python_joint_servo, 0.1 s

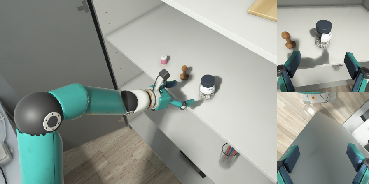R joints -51 32 55 -13 108 49, 367 53 292, 0 0 -100, 0 100 0, 96. L joints 63 6 116 129 27 26, 379 670 92, 73 53 -43, 59 -81 0, 90. Torso joints 498. Camera 383 120 783, -18 61 -77, 98 13 -13
right.servo_j([-0.893, 0.555, 0.967, -0.228, 1.891, 0.852])
right.gripper.move(0.096)
left.servo_j([1.101, 0.105, 2.022, 2.256, 0.474, 0.456])
left.gripper.move(0.090)
torso.move(0.498)

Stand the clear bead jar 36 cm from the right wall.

right.servo_j([-0.893, 0.556, 0.965, -0.228, 1.890, 0.852])
left.servo_j([1.148, 0.001, 2.118, 2.164, 0.500, 0.529])
